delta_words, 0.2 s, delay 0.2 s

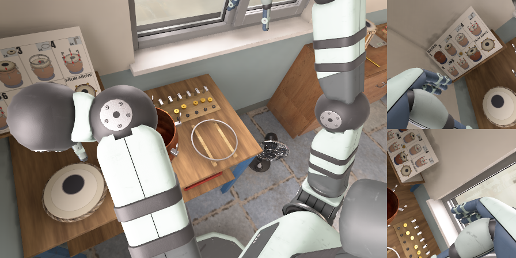R 162 281 500, 0 100 0, -73 0 68, 81, tips 13 -10 103, 18 89 104, 3 90 105, -11 90 102. L -181 382 210, 0 100 0, 73 0 -68, 81, tips 13 10 103, 18 -89 104, 3 -89 105, -11 -90 102. Base. Camera 1012, 11 83 54, 99 -13 0

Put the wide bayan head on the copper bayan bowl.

R up 1 near 1 tipaway 0 L up 1 near 1 tipaway 0 B568583497
